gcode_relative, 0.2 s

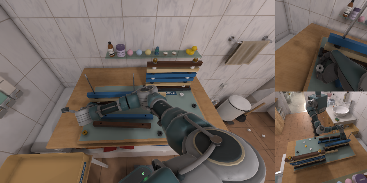R 584 49 879, 22 27 -94, 79 -61 1, 28, tips 15 27 124, 24 69 125, 7 71 125, -10 41 66, -22 39 59. Base. Head -32 50. Camera 120 -43 1515, 55 -34 -76, -53 -85 0

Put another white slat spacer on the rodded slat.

G91 G1 X0.0 Y0.0 Z0.0 A0.0 B0.0 C0.0 S21.6
M100 (thumb) 0.0 4.2 0.0
M100 (index) 0.0 -3.7 0.0
M100 (middle) -0.8 -2.0 0.0
